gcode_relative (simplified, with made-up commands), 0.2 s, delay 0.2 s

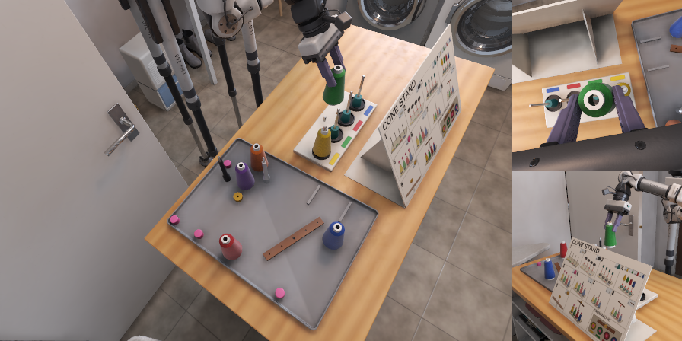R 654 59 285, 47 15 -87, 31 -95 0, 40. Base. Camera 1020 -397 820, -45 23 -86, 60 79 -11

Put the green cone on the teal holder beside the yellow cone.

G91 G1 X0.2 Y2.7 Z-14.3 A0.0 B0.0 C0.0 S0.8
